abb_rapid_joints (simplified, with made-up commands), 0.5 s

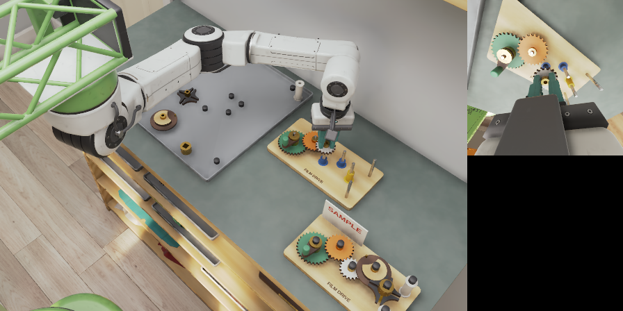R joints -17 75 82 83 -74 -96 -108, 806 -233 917, 0 0 -100, 70 -72 0, 17. Torso joints 406. Base. Camera 87 -632 1916, 42 43 -80, 70 -71 -2
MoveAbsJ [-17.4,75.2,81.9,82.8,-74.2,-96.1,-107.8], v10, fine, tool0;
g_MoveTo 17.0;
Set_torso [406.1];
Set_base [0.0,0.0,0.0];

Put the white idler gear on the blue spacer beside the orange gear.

MoveAbsJ [-17.1,74.9,82.3,82.4,-74.1,-95.4,-108.2], v20, fine, tool0;
g_MoveTo 0.0;
Set_base [0.2,0.0,0.0];
